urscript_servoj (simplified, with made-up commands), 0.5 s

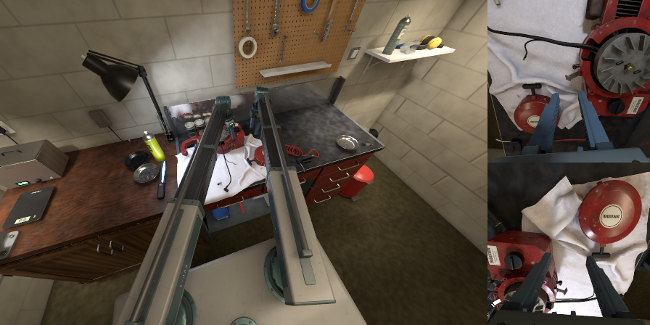R joints 16 194 194 7 -92 -109, 812 -355 195, 1 13 -99, -100 -6 -1, 58. L joints -25 198 213 6 -83 -53, 801 -210 197, 6 -15 -99, 97 22 2, 30. Torso joints 844. Camera 36 -26 889, 60 -20 -77, -32 -95 0
right: servoj([0.2777, 0.194, 0.194, 0.1304, -1.5994, -1.9049])
right: rq_move(72)
left: servoj([-0.4366, 0.198, 0.213, 0.1130, -1.4525, -0.9189])
left: rq_move(159)
set_torso([0.844])

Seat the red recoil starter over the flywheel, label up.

right: servoj([0.4189, 0.183, 0.183, 0.0319, -1.5754, -2.1095])
right: rq_move(73)
left: servoj([-0.5975, 0.198, 0.213, 0.0155, -1.5354, -0.8211])
